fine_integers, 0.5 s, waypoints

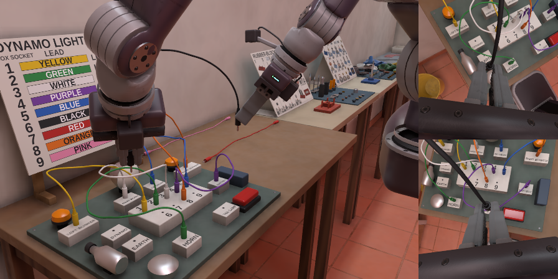R 405 141 254, 54 21 -81, 36 -93 -1, 11. L 443 416 248, 44 -37 -82, -63 -78 1, 11. Base. Camera 20 777 468, 56 -75 -34, -80 -60 0
40459,14127,25354,-28368,-5211,-9092,1055,44281,41611,24760,26546,-9298,8293,1050,0,0,0

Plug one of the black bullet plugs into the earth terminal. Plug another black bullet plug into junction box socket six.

46571,22121,23277,-28335,-5156,-9191,31,46677,39893,22696,26550,-9303,8297,48,-15,20,1
